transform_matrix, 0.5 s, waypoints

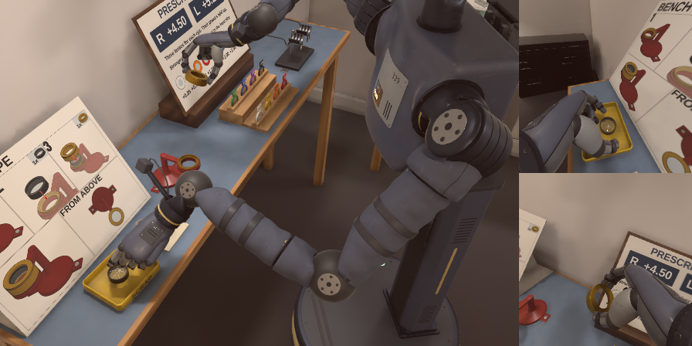R 501 -324 1010, 40 17 -90, 82 -51 27, 51, tips 14 12 124, 24 79 125, 6 78 126, -10 43 56, -22 42 51. L 686 122 871, 49 -33 -81, -55 -83 1, 37, tips 15 -11 124, 15 -82 125, 6 -44 74, -10 -41 66, -22 -40 60. Base. Camera 481 792 1702, -9 -72 -69, -99 13 0
right matrix: 0.415 0.816 0.402 0.501 0.843 -0.511 0.168 -0.324 0.343 0.269 -0.900 1.010; gripper: 0.051; thumb: 0.014 0.012 0.124; index: 0.024 0.079 0.125; middle: 0.006 0.078 0.126; ring: -0.010 0.043 0.056; little: -0.022 0.042 0.051
left matrix: 0.677 -0.552 0.487 0.686 -0.443 -0.834 -0.329 0.122 0.588 0.007 -0.809 0.871; gripper: 0.037; thumb: 0.015 -0.011 0.124; index: 0.015 -0.082 0.125; middle: 0.006 -0.044 0.074; ring: -0.010 -0.041 0.066; little: -0.022 -0.040 0.060
base: 0.000 0.000 0.000

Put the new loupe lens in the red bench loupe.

right matrix: 0.415 0.816 0.402 0.500 0.843 -0.511 0.168 -0.324 0.342 0.270 -0.900 1.011; gripper: 0.036; thumb: 0.016 0.037 0.120; index: 0.021 0.067 0.124; middle: 0.007 0.067 0.123; little: -0.021 0.041 0.052
left matrix: 0.498 -0.699 0.513 0.590 -0.488 -0.715 -0.500 0.045 0.717 -0.001 -0.697 0.849; little: -0.021 -0.040 0.059
